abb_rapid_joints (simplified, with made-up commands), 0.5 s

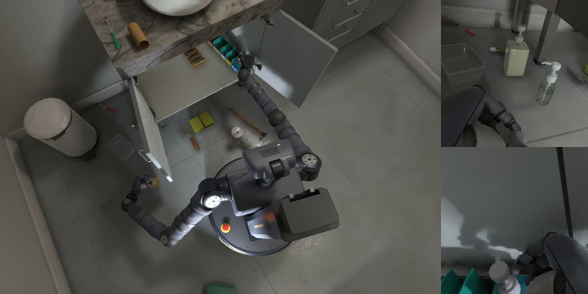R joints 66 1 -36 39 -16 -57 126, 862 -166 328, 78 25 -58, 30 -95 -1, 21, tips 15 21 124, 16 72 125, 6 43 74, -10 41 65, -22 40 58. L joints -36 45 39 75 116 -63 -31, 308 555 116, 19 -68 -71, -96 -28 0, 8, tips 16 -30 124, 15 -61 125, 7 -45 63, -10 -43 56, -22 -41 51. Torso joints 23. Base. Camera -105 247 1621, 32 -10 -94, -26 -96 1
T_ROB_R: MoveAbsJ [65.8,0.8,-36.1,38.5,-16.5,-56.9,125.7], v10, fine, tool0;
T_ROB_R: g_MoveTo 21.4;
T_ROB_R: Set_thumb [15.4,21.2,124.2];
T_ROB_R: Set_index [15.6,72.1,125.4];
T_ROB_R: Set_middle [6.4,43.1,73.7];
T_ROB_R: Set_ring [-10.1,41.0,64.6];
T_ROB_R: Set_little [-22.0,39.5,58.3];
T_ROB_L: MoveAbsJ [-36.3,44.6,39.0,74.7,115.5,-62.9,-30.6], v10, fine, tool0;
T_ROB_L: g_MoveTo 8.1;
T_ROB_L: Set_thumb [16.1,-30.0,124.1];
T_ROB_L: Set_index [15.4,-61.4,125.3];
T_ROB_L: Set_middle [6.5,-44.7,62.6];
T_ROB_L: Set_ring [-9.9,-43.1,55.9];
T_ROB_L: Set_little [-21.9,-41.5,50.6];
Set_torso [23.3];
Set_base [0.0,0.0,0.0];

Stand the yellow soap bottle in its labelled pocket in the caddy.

T_ROB_R: MoveAbsJ [66.2,0.4,-36.1,37.8,-16.6,-56.7,125.8], v10, fine, tool0;
T_ROB_R: g_MoveTo 17.2;
T_ROB_R: Set_thumb [15.4,25.2,124.2];
T_ROB_R: Set_index [15.6,68.1,125.4];
T_ROB_R: Set_middle [6.4,43.3,73.5];
T_ROB_R: Set_ring [-10.0,40.0,65.8];
T_ROB_R: Set_little [-21.8,39.6,58.5];
T_ROB_L: MoveAbsJ [-36.4,44.6,39.1,74.7,115.6,-62.9,-30.5], v10, fine, tool0;
T_ROB_L: g_MoveTo 0.0;
T_ROB_L: Set_thumb [16.1,-42.0,121.1];
T_ROB_L: Set_index [17.3,-49.6,121.7];
T_ROB_L: Set_middle [6.5,-44.9,63.3];
T_ROB_L: Set_ring [-10.1,-42.9,55.8];
T_ROB_L: Set_little [-21.4,-41.0,50.9];
